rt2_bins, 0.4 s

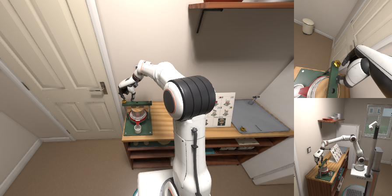R 637 244 252, 0 0 -100, 39 92 0, 27, tips 21 32 177, 21 100 178, 9 62 105, -14 57 94, -30 56 84. Base. Camera 26 148 775, 75 -7 -65, -9 -100 0

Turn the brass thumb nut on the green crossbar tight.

0 119 162 128 128 128 128 204 128 128 128 128 131 129 128 128 128 128 128 128 128 128 128 128 128 128
